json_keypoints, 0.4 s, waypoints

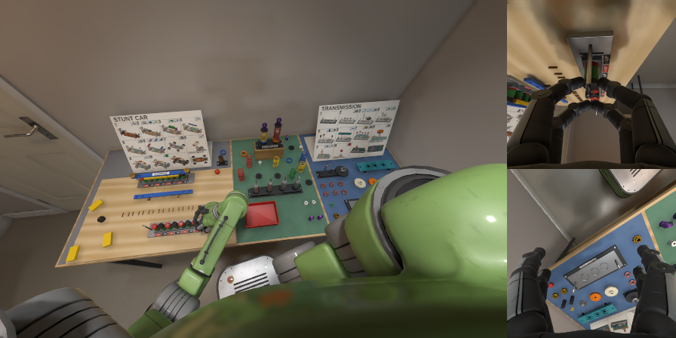R 112 -566 178, 0 0 -100, 68 73 0, 126, tips 18 -74 147, 18 74 147, -18 74 147, -18 -74 147. L 361 135 81, 21 64 -74, -96 28 -2, 17, tips 19 16 146, 18 -17 147, -18 -6 143, -18 7 143. Base. Camera 98 -22 789, 52 -16 -84, -29 -96 0
{"right": {"points": [111.5, -565.9, 297.8, 61.6, -619.4, 177.8, 161.4, -512.6, 177.7], "thumb": [18.4, -73.8, 146.7], "index": [18.4, 73.6, 146.7], "middle": [-18.4, 73.6, 146.7], "ring": [-18.4, -73.7, 146.7]}, "left": {"points": [336.5, 57.7, 169.6, 343.3, 140.0, 80.6, 379.0, 129.3, 81.3], "thumb": [18.7, 15.8, 146.3], "index": [18.4, -17.5, 146.9], "middle": [-18.4, -6.1, 142.9], "ring": [-18.4, 7.0, 142.8]}, "base": [0.0, 0.0, 0.000]}

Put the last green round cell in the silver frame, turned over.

{"right": {"points": [111.6, -566.0, 297.7, 61.8, -619.5, 177.7, 161.5, -512.7, 177.6]}, "left": {"points": [339.3, 64.7, 170.1, 351.6, 140.2, 76.9, 373.4, 133.7, 77.3], "thumb": [18.6, 6.2, 142.6], "index": [18.4, -3.2, 141.8], "middle": [-18.4, -3.3, 141.6], "ring": [-18.4, 4.3, 141.6]}, "base": [-0.1, 0.2, 0.000]}
